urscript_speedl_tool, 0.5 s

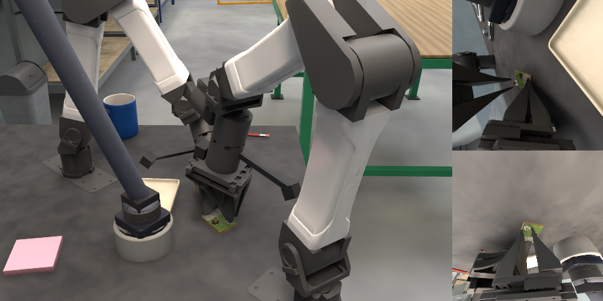R 9 477 642, -22 97 11, -43 0 -90, 16. L -40 491 677, 28 57 -77, -19 82 54, 0. Camera 505, 0 48 88, 100 1 0

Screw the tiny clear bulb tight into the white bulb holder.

speedl(in_tool([-0.005, -0.004, -0.003, -0.49, -0.02, -1.83]), a=5) # right
rq_move(201) # right
speedl(in_tool([0.000, 0.000, 0.000, 0.00, 0.00, 0.00]), a=5) # left
rq_move(255) # left
